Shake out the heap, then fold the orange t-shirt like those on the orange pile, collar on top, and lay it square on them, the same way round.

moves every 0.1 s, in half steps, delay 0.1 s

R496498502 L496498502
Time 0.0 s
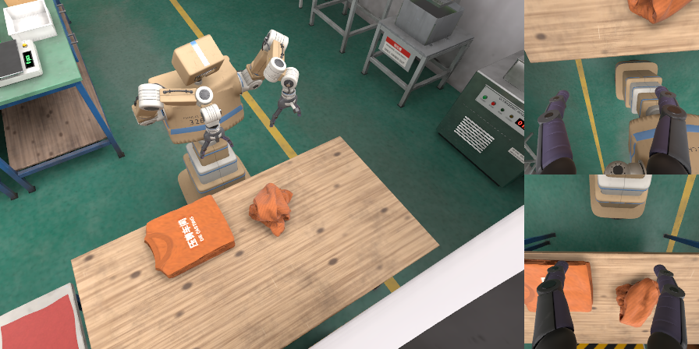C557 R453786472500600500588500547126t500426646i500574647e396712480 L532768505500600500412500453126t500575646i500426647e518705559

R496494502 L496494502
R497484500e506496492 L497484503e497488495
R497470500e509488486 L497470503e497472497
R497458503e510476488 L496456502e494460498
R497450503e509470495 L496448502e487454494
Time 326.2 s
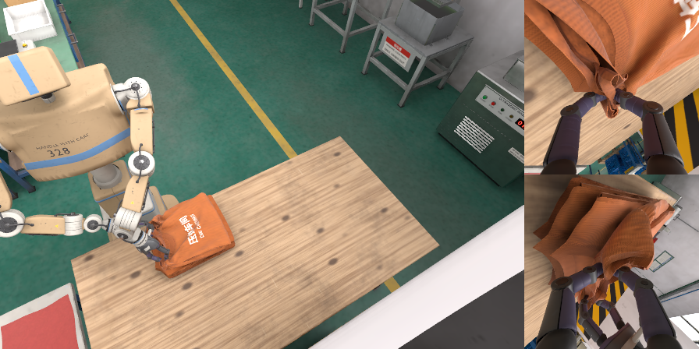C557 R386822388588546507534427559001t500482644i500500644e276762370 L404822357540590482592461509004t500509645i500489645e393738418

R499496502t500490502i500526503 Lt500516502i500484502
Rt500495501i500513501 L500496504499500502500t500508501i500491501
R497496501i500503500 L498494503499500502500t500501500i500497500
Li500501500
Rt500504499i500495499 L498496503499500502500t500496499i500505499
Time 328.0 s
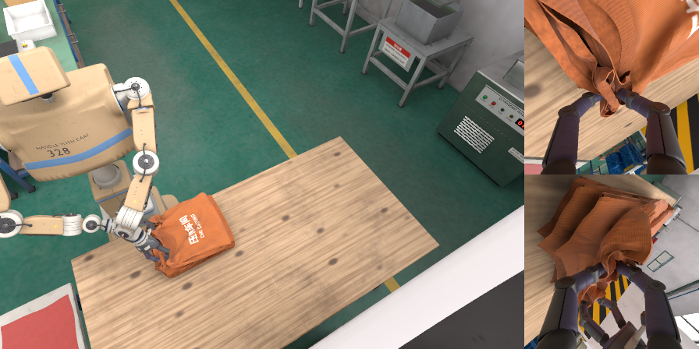C557 R385821387588546507534427559014t500485646i500515646e275762369 L403821356536591480593465510015t500516646i500485646e397738418

hold
Ri500499500
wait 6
R495498504497500501500 L496496502499500502500
R491498507496500502500t500498500i500502500 L493496500497500505500t500502500i500498500
R486498508493498503500t500494500i500506500 L489496496495500509500t500506500i500493501
R484498507493496503500t500490500i500510500 L485498493494500510500t500509500i500490501
R481500508492496505500t500491500 L484496492493500512500t500508500
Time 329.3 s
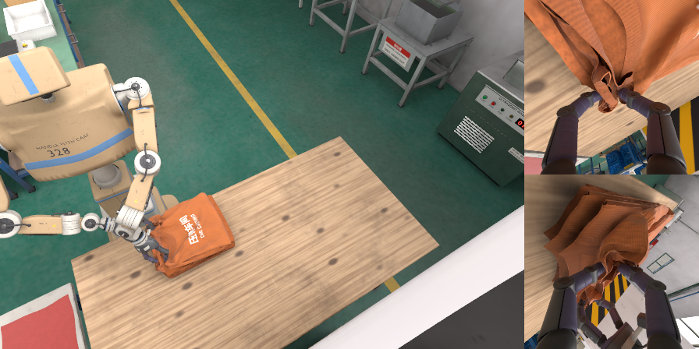C557 R383822388588548506534429562021t500481646i500518646e274762368 L401821355532592477595469511022t500520646i500481646e398738419

R480500509491498504500 L484496492493500512500i500494500
R480500509491498504500e496492491 L484496492493500512500
R480500509492498505500 L483496494493502512500
R481498508495498504500 L485498493494502510500
R480500506497498505500 L484498492495500509500
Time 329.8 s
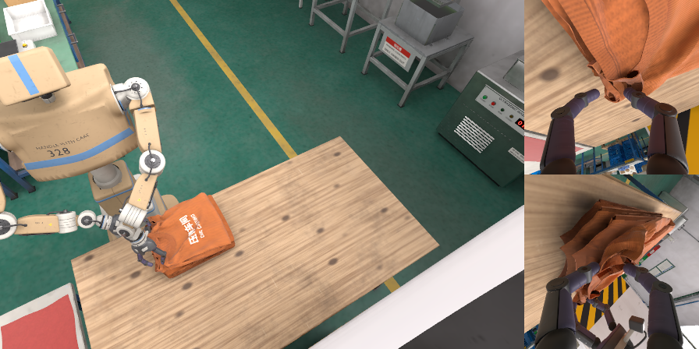C557 R378822390586552504536435567035t500474646i500525646e272760366 L397821352522593472597480512036t500526646i500474647e402739420

R480500506 L484496492496500507500
R480500506498500503500 L483496494496500507500
R480500506498500503500 L485496493495500509500
R479498508498500503500 L487496494495500509500
R478500505498500503500 L487496494496500507500
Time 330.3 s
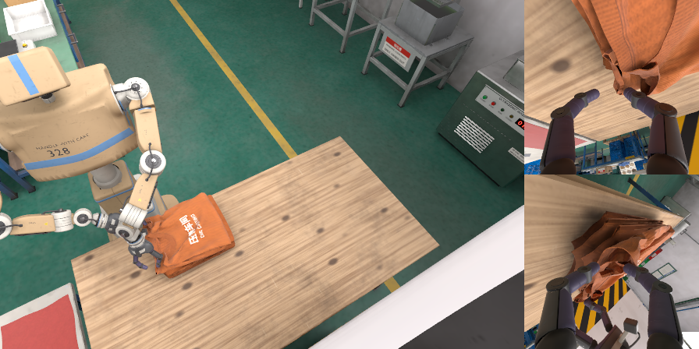C557 R372823391584555504538438569035t500474646i500525646e269760365 L392821349516593468598488513036t500526646i500474647e402740420

R481500505498500503500 L486496496496500507500
R484498504498500503500 L488496497497500505500
R488498504 L494498499498500503500
L496496500
R498498503 L498496503499500502500
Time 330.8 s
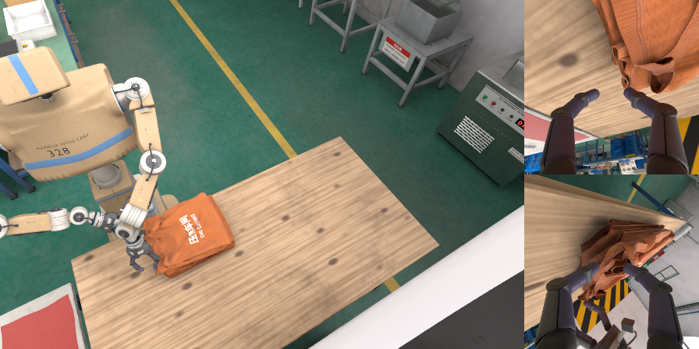C557 R368823392582557503539440569035t500474646i500525646e265759364 L390821347512593466599493513036t500526646i500474647e402741421

hold
hold
hold
hold
R501498503
hold
hold
R501498503
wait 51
R499486502498500503500 L501486503
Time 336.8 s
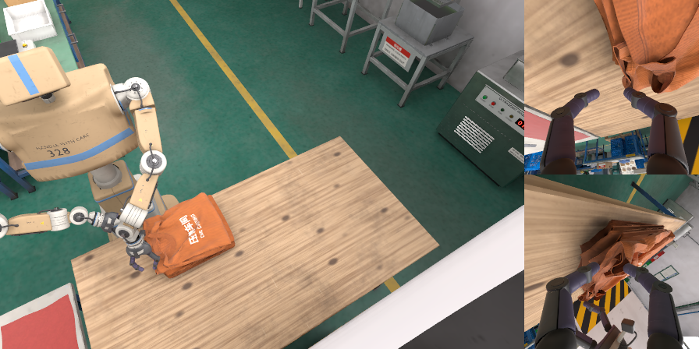C557 R368823392582557503539440569035t500474646i500525646e265759365 L389821347511593465599493513036t500526646i500474647e402741421

R497472501497500505500 L503476502
R494460499495500509500 L505464503
R492452498493498512500 L505456503
R495450497490494513500e519452469 L509454501502502501500
R498456499487490513500 L511458502
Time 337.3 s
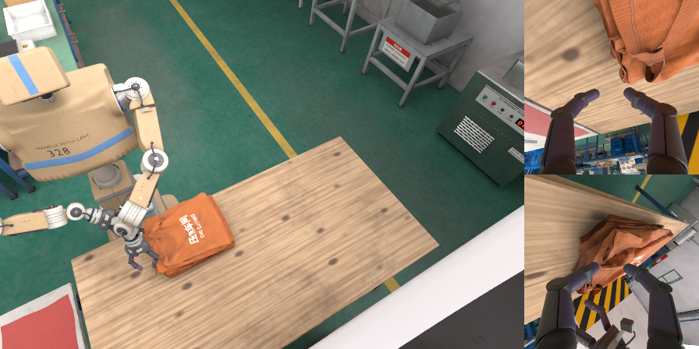C557 R367816391579562501542445572035t500474646i500525646e266754361 L390814347511593465599493513036t500526646i500474647e404738420

R502468501486482512500 L511466502501502503500
R504476500485476510500 L510474503501504503500
R504478500485472510500 L510478503499506502500
R504480500485474510500 L511478502499506502500
R507482500484474511500 L512480503501506503500
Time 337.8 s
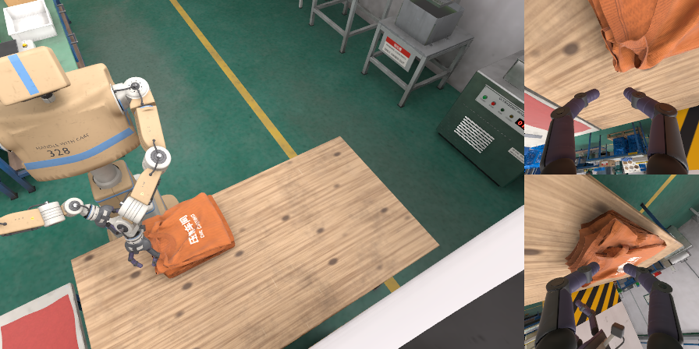C557 R367808391572569506534459585035t500474646i500525646e272743355 L393807346508593465599495510036t500526646i500474647e408734420

R509484501485474510500 L513482506502504501500
R511484502483472509500 L513482506502504501500
R511484502483472509500 L511484504499506502500
R513484501485472510500 L514484504499506502500
R516486500485474510500 L514486504501506503500
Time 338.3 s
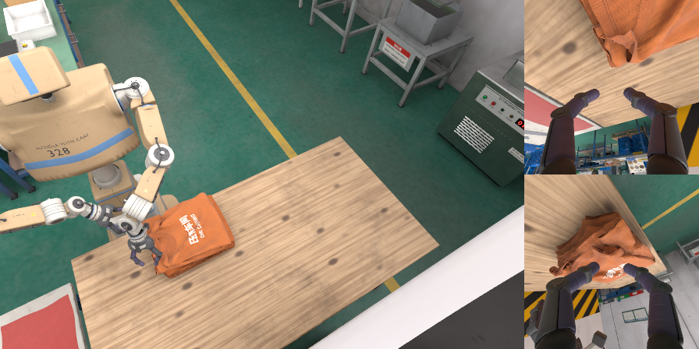C557 R369804390564576511513475596035t500474646i500525646e281733353 L396802346505594465600496505036t500526646i500474647e411731421

R518488501483474509500 L514486504
R520490502483474509500e545464511 L515488507499504502500
R521490503485474510500e547466514 L515490507499506502500
R523490504485474510500e548466517 L517492506501506503500
R525492506483474509500 L517492506501504503500
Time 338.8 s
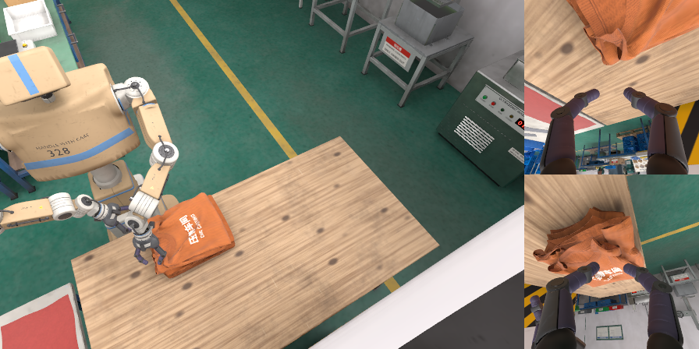C557 R374802390554583514491489599035t500474646i500525646e292724355 L400800347501594465600498500036t500526646i500474647e415730422

R526494504484474507500 L517492506501504503500
R523494504487478506500 L513494506500504500500
R516496505491486504500 L509496505500504500500
R507496504495492501500
hold
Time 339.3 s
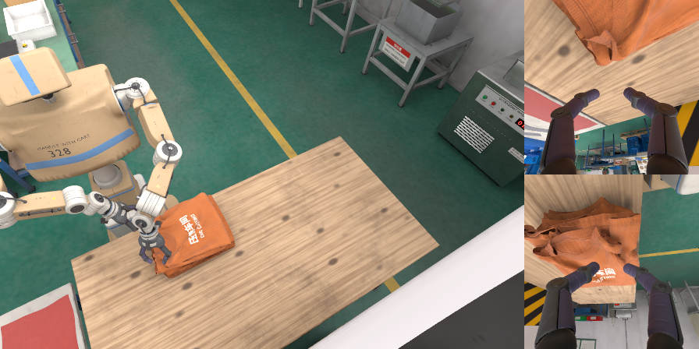C557 R381801391545588514471500596035t500474646i500525646e303718361 L405799347498594466600500496036t500526646i500474647e418729423

R497498501
hold
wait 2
R497498501
R496498500
hold
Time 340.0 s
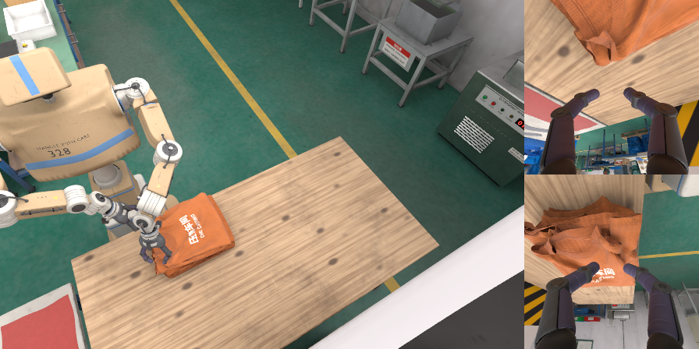C557 R381802391545588514469500595035t500474646i500525646e303717361 L405799347498594466600500495036t500526646i500474647e418729423

hold
hold
R501498505502502501500 L496498511499498502500t500505500i500496500
R504498509 L495500520498494503500
R506498513503502499500 L494500529500490504500i500496500
R510500515505504499500 L491502534499488506500t500501500
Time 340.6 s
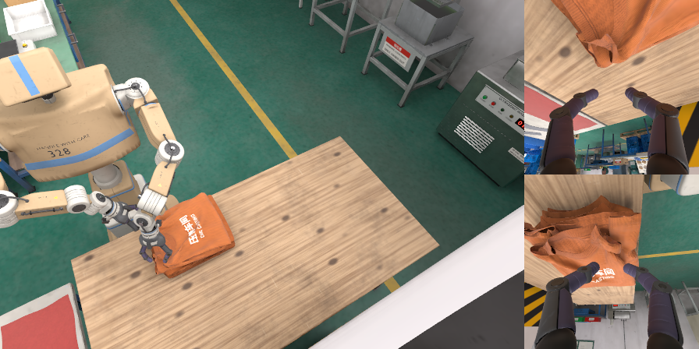C557 R381802392545588514470499595035t500474646i500525646e304718361 L405799349498594465600501498042t500530646i500471647e420731425

R511502516505504499500 L489504538498486508500
R510504518505504499500 L489506538498486508500e524518526
R509506517505504499500 L490508536498486508500e523508523
R510508515505504499500 L491510534498484508500e523506523
R510510515507504497500 L491514534499484509500e522508522
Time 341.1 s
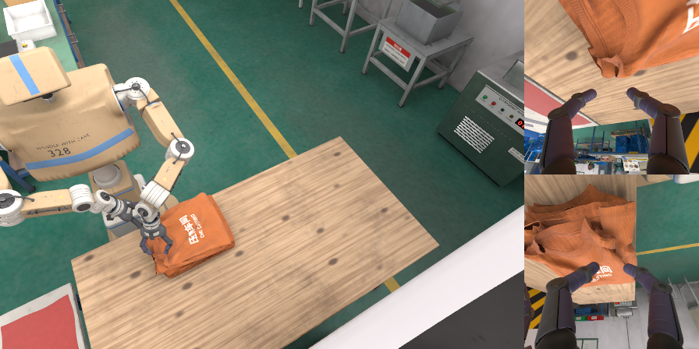C557 R385803396546587517474495596035t500474646i500525646e306720363 L403801358496593463599508510045t500531646i500469647e427736432

R509514512507504497500 L489518533498482511500e518516525
R506518513508506498500 L490520529497480512500
R505520510508506498500 L493522524496478511500
R500526507508504498500 L495528516498482508500
R498530503505502499500 L495532509499488506500
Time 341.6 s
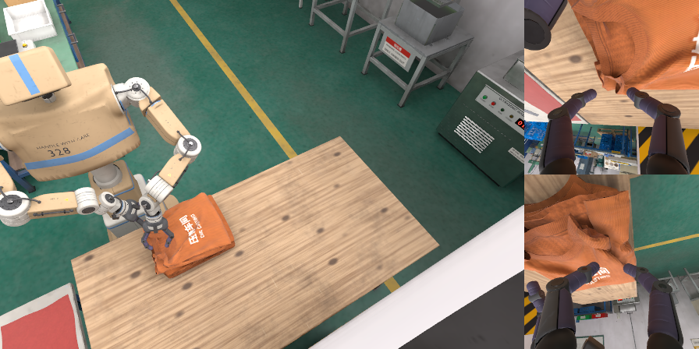C557 R388808399548585521478489597035t500474646i500525646e307726365 L401807365495591460595518527045t500531646i500469647e432741440

R497532501503502499500 L496534502
R497532501 L499534502499498502500
R496532500 L499530502
R496532502 L498528503
R497526501 L496522502
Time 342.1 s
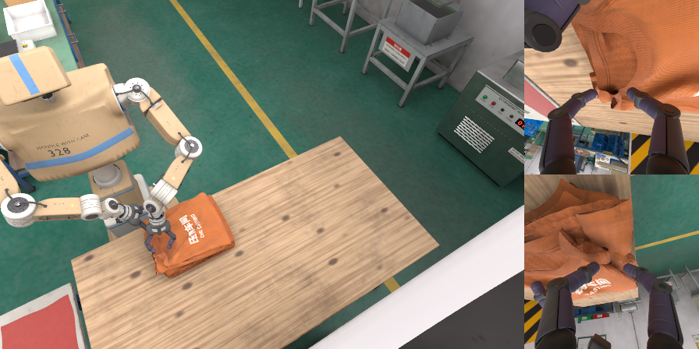C557 R388817399549584523479486597035t500474646i500525646e306733367 L401816366494591459592521532045t500531646i500469647e431747443

R497518501 L497516501
hold
L497500501
R497498501
hold
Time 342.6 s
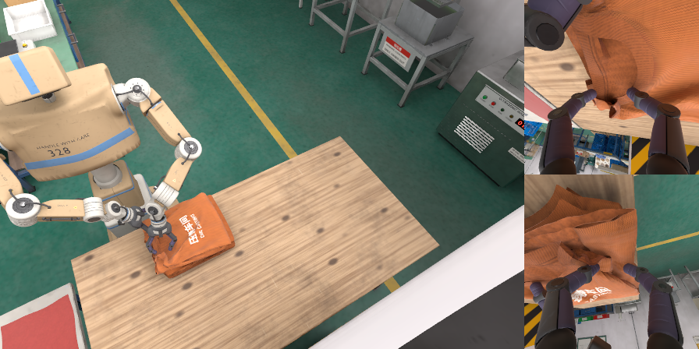C557 R388822399549584523479486597035t500474646i500525646e307736369 L401821366494591459592521532045t500531646i500469647e430749443

hold
hold
L497496501
L496496500
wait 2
L497496501
hold
R495496501 L497496498
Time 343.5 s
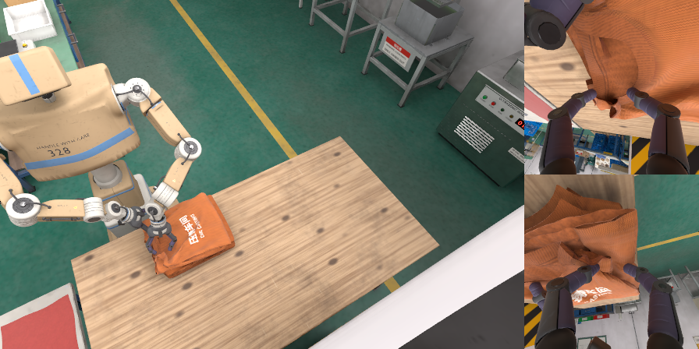C557 R388822399549584523479486597035t500474646i500525646e307736369 L401821366494591459592521532045t500531646i500469647e430749443

R493496503 L496496495
R493498503 L492496490
R491498504 L489496487
R490498505 L489498484
R490498505 L489496484
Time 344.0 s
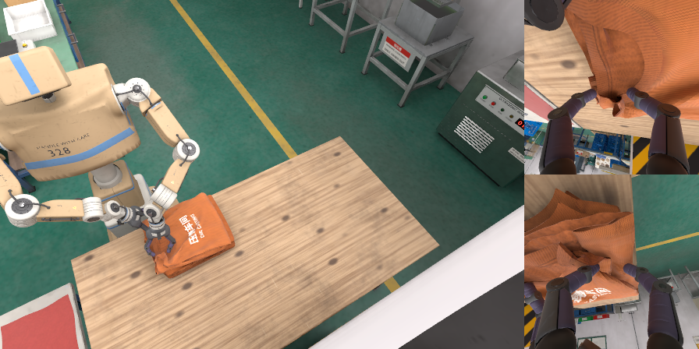C557 R387822400549584523479486597035t500474646i500525646e306736369 L400820363494591459592521532045t500531646i500469647e428748441

R490498505 L489496484
R488498504498500499500 L490496485
R488498504 L489496484
R489498507 L490494482
R491496507 L489494484
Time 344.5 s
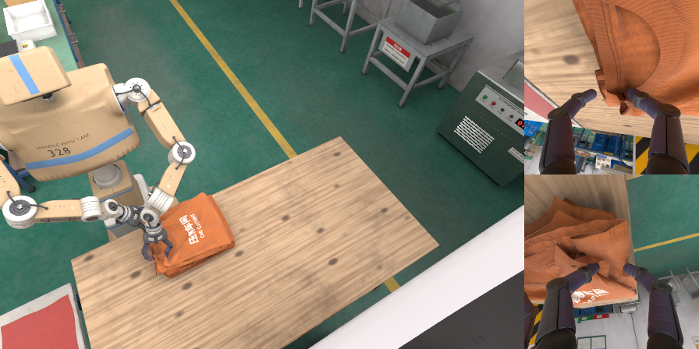C557 R384822401549584522479487597035t500474646i500525646e304736367 L397820358494591459592521532045t500531646i500469647e425747437

R490496505 L490494485
R490498505 L490494485
R490498505 L490494482
R490498505 L490496482
R490498505 L489496484501500498500
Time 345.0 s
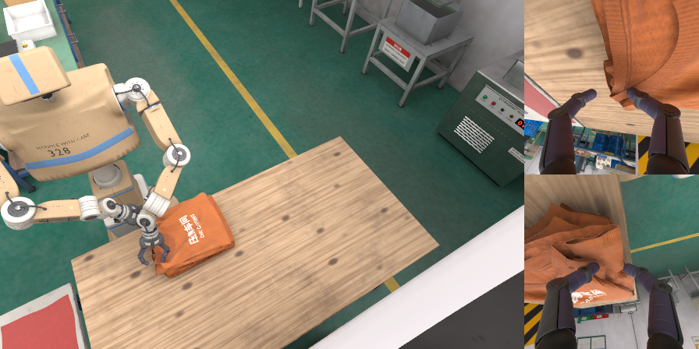C557 R382822402549584522479487597035t500474646i500525646e303737367 L395820353494591459592521532045t500531646i500469647e421746433

R489498507 L489496487
R489498507 L490494485
R489498507 L489494484
R489498507 L489496484
R490498505 L489496484
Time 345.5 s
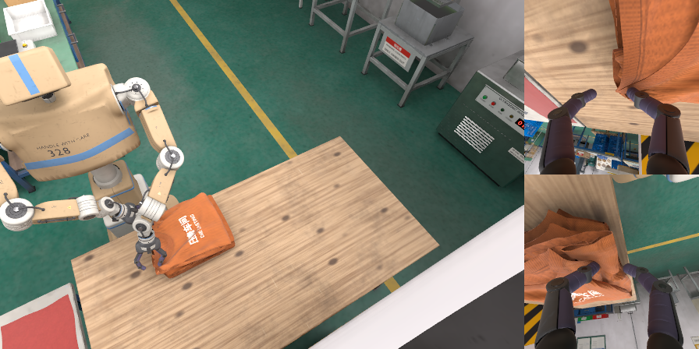C557 R380822404549584522479487597035t500474646i500525646e302737366 L393819349494591459592520532045t500531646i500469647e416744428

R490498505 L490496485
R490498505 L491496488
R491498507 L492496490
R493498503 L496496495
R496498502
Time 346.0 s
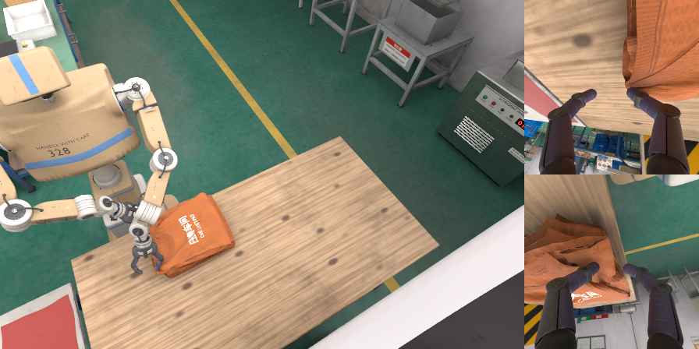C557 R378823405549584522479487597035t500474646i500525646e301738365 L391819345494591459592520532045t500531646i500469647e410742425

hold
hold
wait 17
R497488501 L498480503
R496478500e501482491 L498460503
R494468499e498476487 L500440504498500499500
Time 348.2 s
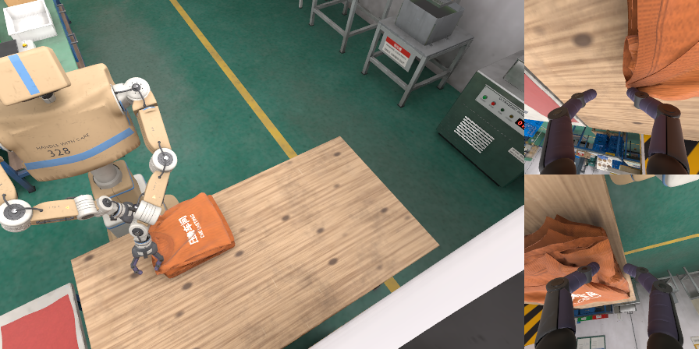C557 R378822405549584522479487597035t500474646i500525646e300737365 L391818344494591459592520532045t500531646i500469647e411742425

R490464497501498498500e493476484 L501426505498504499500
R490468494498494496500 L510424511499514495500
R490474494494490494500 L521428515497524489500
R491480492492488493500 L536436522499530486500
R493484491494488494500 L546444528499530486500
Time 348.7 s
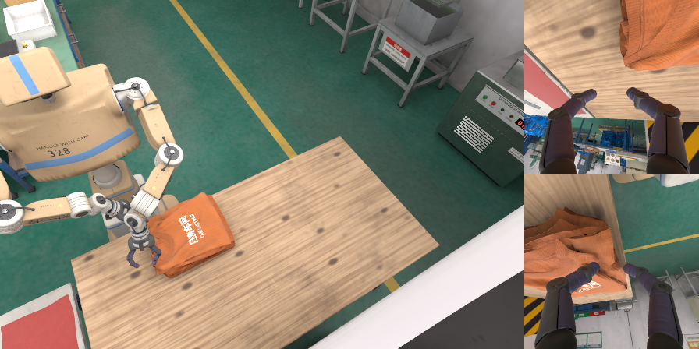C557 R376814403551583522475489596035t500474646i500525646e298731361 L394801346494590457596517523045t500531646i500469647e418735425

R495484490494490494500 L553448532498528487500
R495486490492490493500 L558450532498526487500e548460524
R495488490493490491500 L558452535498528487500e551450528
R495490490495490492500 L557452534500526488500e549442532
R495490490496494495500 L557452534501518491500e542440530
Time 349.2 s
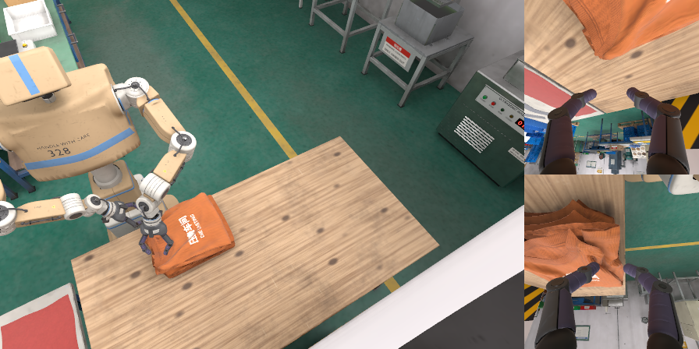C557 R375811400553581523465497594035t500474646i500525646e295729358 L408787354495590457600504497045t500531646i500469647e432725432

R495490492497496498500 L553448532500510496500e537442532
R495490492 L554448535e533450534
R495490492 L551450535500502500500e530454535
R495490492e498496496 L553450536e527454537
R496490495 L553450536e522458537
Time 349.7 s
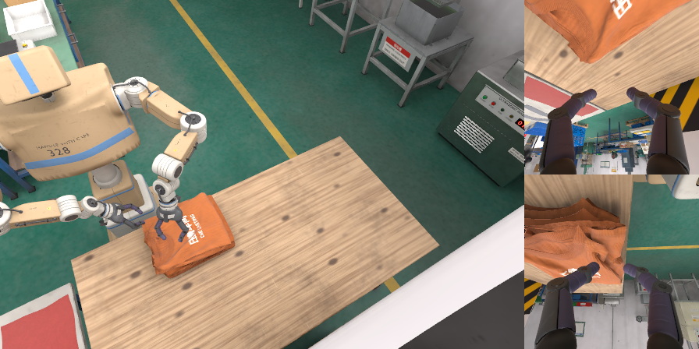C557 R374809398554581523461500592035t500474646i500525646e293726356 L424775362494590457599500487045t500531646i500469647e443711443

R497490493 L553450539e518454536
R497490493 L552450541e516450540
R496494495 L551454543e515462542
R496492495 L552454541e511464539
R496494495 L552458541e509470536
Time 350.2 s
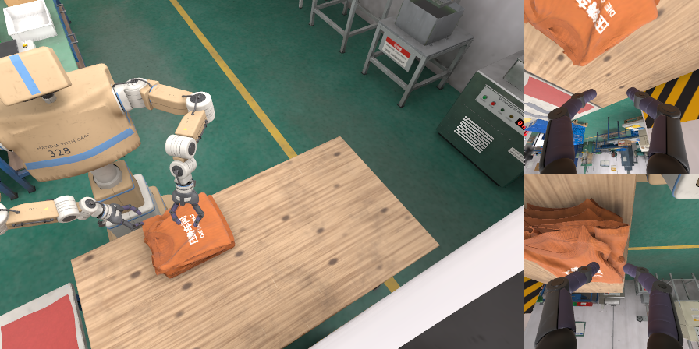C557 R374807396554581523462500592035t500474646i500525646e292725355 L439762372494590457599500487045t500531646i500469647e449699456

R498494496 L551458543e505470534
R498496496 L541466536e502474527
L528472526
R498496499 L513484513
hold
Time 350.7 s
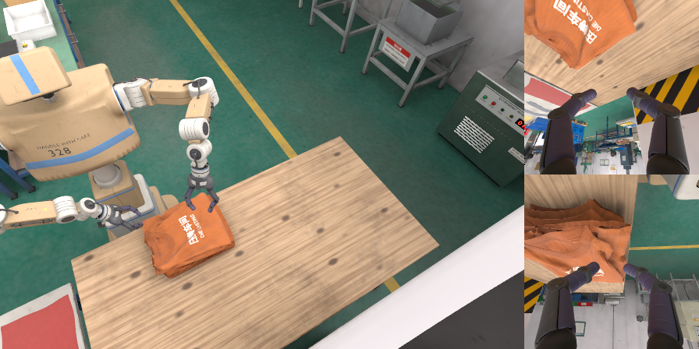C557 R374807395554581523462500592035t500474646i500525646e292725355 L451753382494590457599500487045t500531646i500469647e451693465

hold
hold
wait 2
L495498501
hold
L496496500
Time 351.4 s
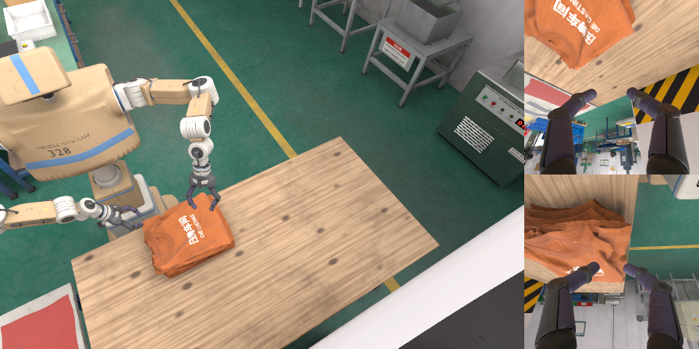C557 R374807395554581523462500592035t500474646i500525646e292725355 L452753382494590457599500487045t500531646i500469647e451692466

hold
hold
hold
R502500504500498500500
R509502505500496500500
R515504507501496498500
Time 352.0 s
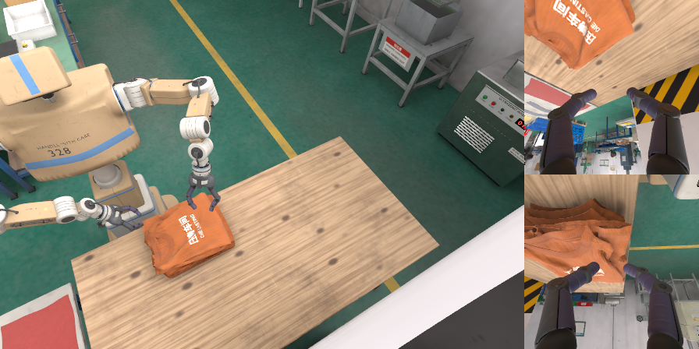C557 R375807395554581523461500592035t500474646i500525646e292725355 L452753382494590457599500487045t500531646i500469647e451692465

R519508507501494498500
R520510505500492500500
R522512506500492500500
R519514507499492497500
R517514506499492497500
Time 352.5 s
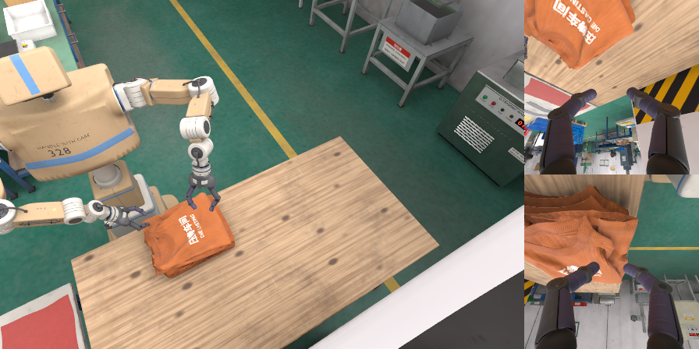C557 R381810396553581527455499589035t500474646i500525646e297727359 L452753382494590457599500487045t500531646i500469647e451692465

R516516505500492500500
R515520507500492500500
R513520506501492498500
R509522505501492498500
R506522506498494499500
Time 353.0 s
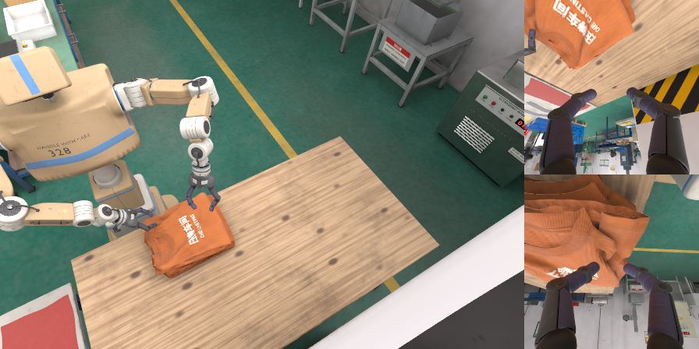C557 R386815398551580531449499586035t500474646i500525646e302731363 L452753382494590457599500487045t500531646i500469647e451692465

R504524505498498499500
R502524504
R499524502
R499518502
R499512502
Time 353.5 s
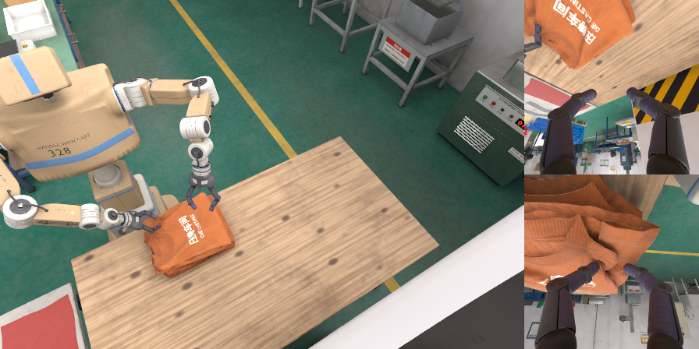C557 R387823399551580533446500584035t500474646i500525646e305736367 L452753382494590457599500487045t500531646i500469647e451692465

R497506501
hold
hold
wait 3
R496496500
hold
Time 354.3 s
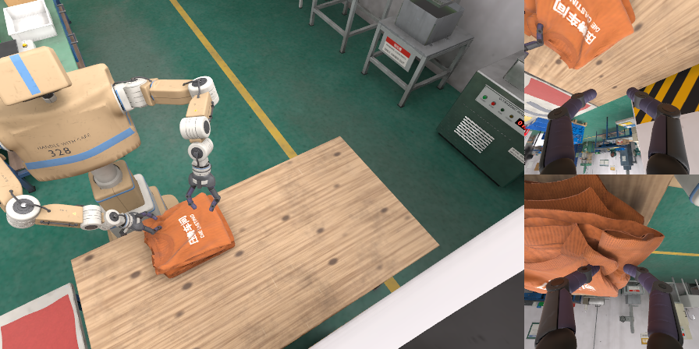C557 R387825399551580532446500584035t500474646i500525646e305737368 L452753382494590457599500487045t500531646i500469647e451692465

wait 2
R496498502t500505500i500496500
R495498504
R494498506t500505500i500496500
Rt500505500i500496500
R493498503t500505500i500496500
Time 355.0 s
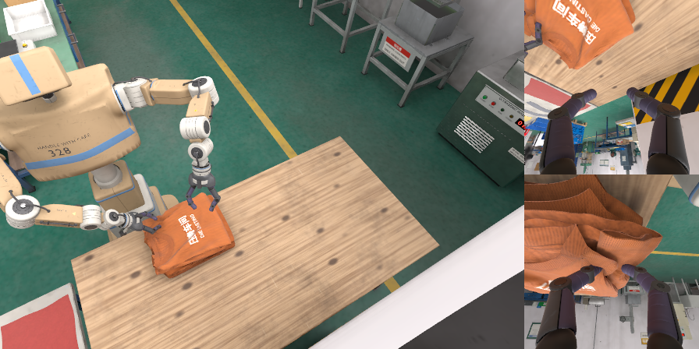C557 R387825399551580532446500584027t500478646i500522646e305737368 L452753382494590457599500487045t500531646i500469647e451692465

R493498503t500505500i500496500
R494498506t500505500i500496500
R494498506t500505500i500496500
Rt500505500i500496500
R495498504t500505500i500496500
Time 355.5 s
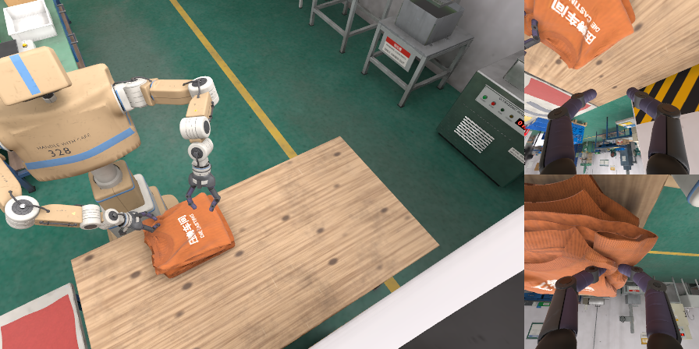C557 R386825400551580532446500584015t500485646i500517646e304737368 L452753382494590457599500487045t500531646i500469647e451692465

Rt500505500i500495500
Rt500506500
Rt500506499i500495500
Rt500507499i500495500
Rt500506499i500495500
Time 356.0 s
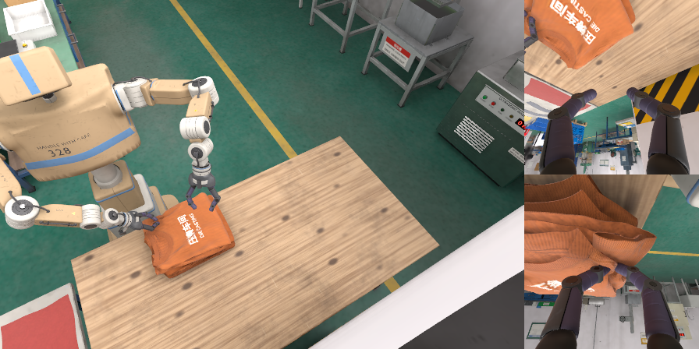C557 R386825400551580532446500584004t500492647i500512647e304737368 L452753382494590457599500487045t500531646i500469647e451692465

Rt500506500i500494500
Rt500502499i500493499
Ri500494499
Rt500516492i500477489
Rt500529483i500462475
Rt500537474i500452460
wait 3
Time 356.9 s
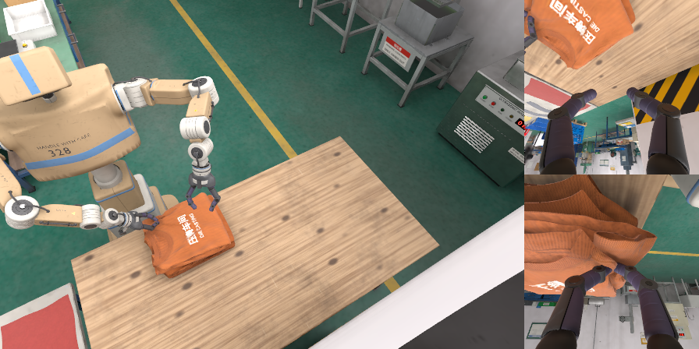C557 R386825400551580532446500584000t500494647i500510648e304737368 L452753382494590457599500487045t500531646i500469647e451692465

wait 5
R493498503
R491496504
R489496507
R486496508
R485494510
R486494508
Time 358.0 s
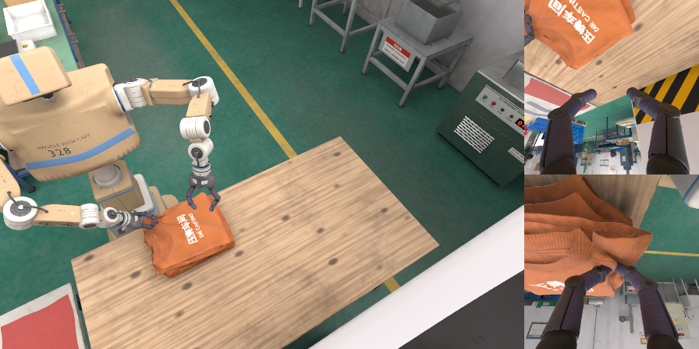C557 R384825401551580532446500584000t500494647i500510648e303737367 L452753382494590457599500487045t500531646i500469647e451692465

R485494510
R485494510
R484494507
R486496508
R488496509
